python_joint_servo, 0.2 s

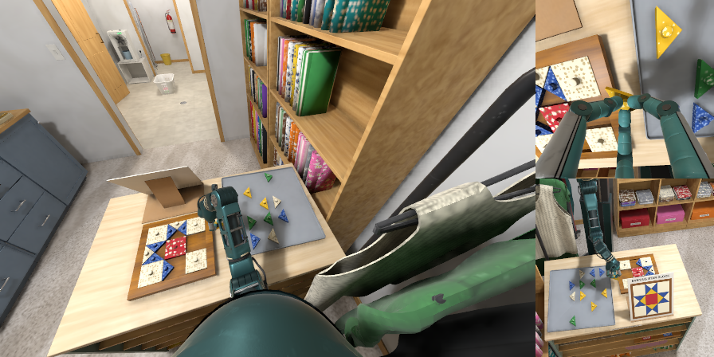R joints -19 22 106 29 -90 147, 495 207 916, 6 9 -99, -47 -88 -11, 9, tips 0 -12 151, 12 7 152, -11 6 151. Torso joints 675. Base. Camera 110 -2 1571, 69 -1 -72, -2 -100 0
arm.servo_j([-0.324, 0.379, 1.850, 0.512, -1.570, 2.559])
arm.gripper.move(0.009)
arm.move_thumb(0.000, -0.012, 0.151)
arm.move_index(0.012, 0.007, 0.152)
arm.move_middle(-0.011, 0.006, 0.151)
torso.move(0.675)
base.move(0.000, 0.000, 0.000)

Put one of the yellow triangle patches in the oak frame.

arm.servo_j([-0.445, 0.356, 1.882, 0.559, -1.608, 2.527])
arm.gripper.move(0.000)
arm.move_thumb(0.000, -0.002, 0.146)
arm.move_index(-0.001, -0.001, 0.144)
arm.move_middle(0.001, -0.001, 0.143)
